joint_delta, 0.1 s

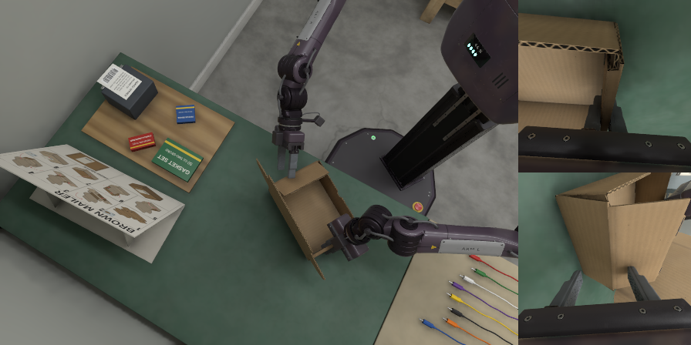R joints 23 43 -53 87 -28 1 105, 514 -82 884, 40 70 -58, -1 64 77, 68. L joints 14 33 -41 92 -30 -56 76, 509 167 841, 44 0 -90, -2 100 -1, 9. Torso joints 859. Base. Camera 776 180 1974, -16 -25 -95, -89 46 3

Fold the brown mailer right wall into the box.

R543481457540487371509492 L505493489485506495496496 B500500500
